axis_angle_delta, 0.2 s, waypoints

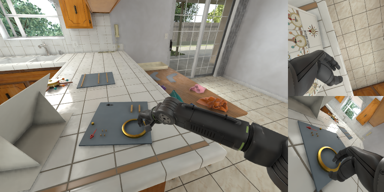R 493 225 78, 6 12 -99, 45 88 14, 28, tips 12 19 104, 20 59 105, 5 60 106, -8 34 55, -18 33 50. L 163 826 192, 28 85 -44, 16 41 90, 21, tips 10 -18 104, 17 -47 105, 0 -56 107, -8 -34 51, -18 -31 46. Base. Head 27 30. Camera 133 45 473, 77 39 -50, 45 -89 0

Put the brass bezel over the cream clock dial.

right position: 0.0 -0.1 0.0; rotation: 0.38 -0.92 -0.04 0.3; thumb: 0.0 -0.1 0.0; index: 0.0 0.0 0.0; little: 0.0 0.0 0.0
left position: 0.0 0.0 0.0; gripper: 2.1; thumb: 0.1 0.0 0.0; middle: 0.0 0.0 0.0; ring: 0.0 0.0 0.0; little: 0.1 -0.1 0.0
base: 0.0 0.0 0.0
